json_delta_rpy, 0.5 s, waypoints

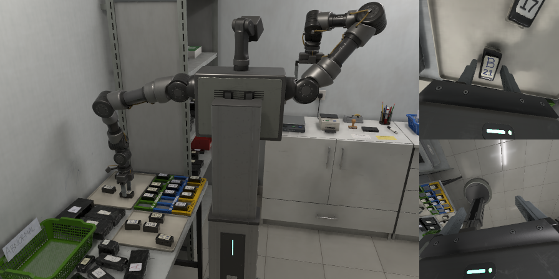R 339 -306 1389, 0 0 -100, 0 -100 0, 110. L 164 608 788, 0 0 -100, 100 -2 0, 52. Base. Camera -1336 -99 1729, 91 15 -37, 16 -99 -1

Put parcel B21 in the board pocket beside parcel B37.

{"right": {"position": {"x": -0.1, "y": -0.5, "z": -0.1}}, "left": {"position": {"x": 0.2, "y": 0.4, "z": -3.7}, "rotation": {"roll": 0.1, "pitch": -0.1, "yaw": 0.0}, "grip": 0.31}}
